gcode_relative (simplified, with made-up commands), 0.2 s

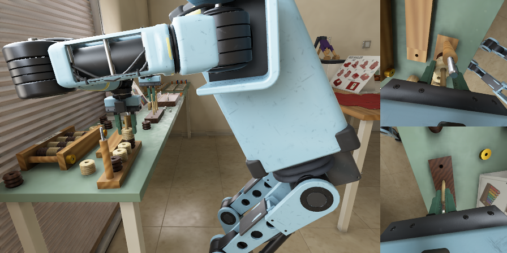R 546 -348 896, -1 -1 -100, 95 32 -1, 9. L 432 67 868, 0 0 -100, -95 -32 0, 39. Base. Camera -5 670 1109, 30 -90 -32, -95 -30 -5

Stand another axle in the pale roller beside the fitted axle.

T1 G91 G1 X0.0 Y0.0 Z0.0 A0.0 B0.0 C0.0 S0.0
T2 G91 G1 X0.0 Y0.0 Z0.0 A0.0 B0.1 C0.0 S54.1
